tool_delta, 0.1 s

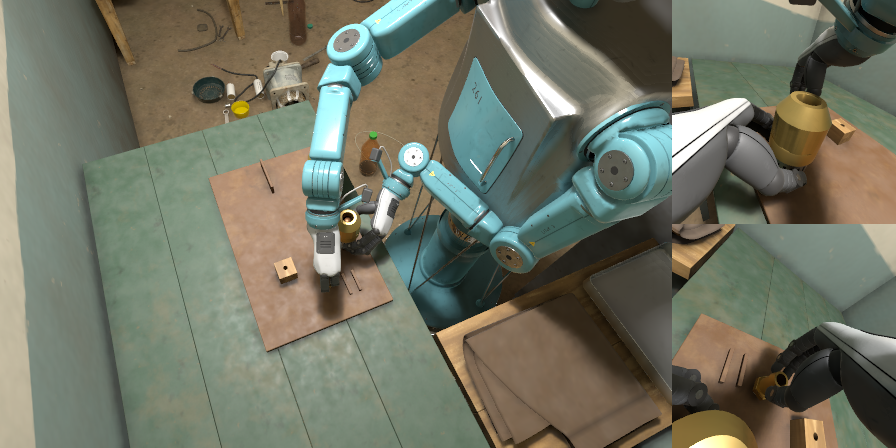R 12 821 327, 0 100 0, 0 0 -100, 17, tips 15 29 124, 24 60 125, 6 62 125. L 51 837 428, -79 59 -15, -18 0 98, 42, tips 14 -18 124, 20 -75 126, 4 -76 126. Base. Camera 1664, 3 88 48, 100 -3 0

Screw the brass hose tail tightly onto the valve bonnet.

R500500499500500500484t502520494i498492497m499493497 L501500499495500502485t505462487i500526493m500515496 B500500500
